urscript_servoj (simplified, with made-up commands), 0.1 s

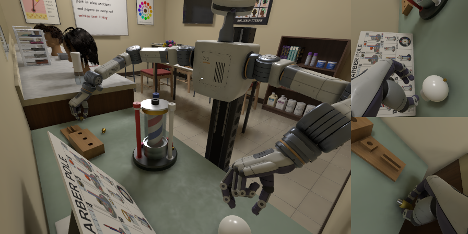R joints 79 73 -97 82 77 -36 19, 595 -503 16, 0 0 -100, 100 -4 0, 5, tips 15 31 124, 16 59 126, 6 44 70, -10 40 62, -21 39 56. L joints 78 68 -76 84 108 -55 -70, 619 392 134, 36 13 -92, -33 94 1, 33, tips 15 -23 124, 23 -71 125, 6 -71 125, -10 -40 66, -21 -39 59. Torso joints 576. Base. Camera 932 446 470, -69 -58 -44, -66 75 5
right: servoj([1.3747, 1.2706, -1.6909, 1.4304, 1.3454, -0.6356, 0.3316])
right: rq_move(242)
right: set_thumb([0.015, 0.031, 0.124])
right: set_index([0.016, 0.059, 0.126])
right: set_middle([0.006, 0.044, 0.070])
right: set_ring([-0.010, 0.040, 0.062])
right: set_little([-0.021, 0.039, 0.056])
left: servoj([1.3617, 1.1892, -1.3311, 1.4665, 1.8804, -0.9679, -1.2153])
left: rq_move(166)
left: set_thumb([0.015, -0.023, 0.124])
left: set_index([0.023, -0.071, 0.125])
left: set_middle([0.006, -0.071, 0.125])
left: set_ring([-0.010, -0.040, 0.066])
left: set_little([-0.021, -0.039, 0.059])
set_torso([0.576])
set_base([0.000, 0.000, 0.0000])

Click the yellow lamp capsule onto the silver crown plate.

right: rq_move(255)
right: set_thumb([0.017, 0.047, 0.120])
right: set_index([0.018, 0.045, 0.121])
right: set_middle([0.006, 0.044, 0.067])
right: set_ring([-0.010, 0.040, 0.059])
right: set_little([-0.021, 0.040, 0.054])
left: set_thumb([0.016, -0.022, 0.124])
